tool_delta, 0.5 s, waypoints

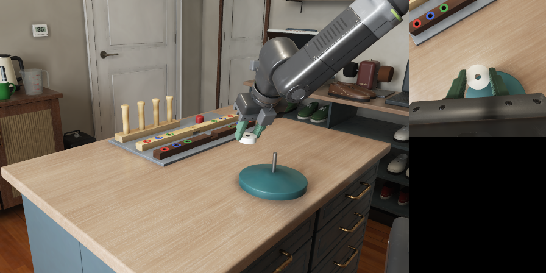R 114 286 838, -19 86 47, 93 0 37, 40. Base. Camera 397, 1 33 94, 100 -3 0

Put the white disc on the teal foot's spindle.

R445543468495500508490
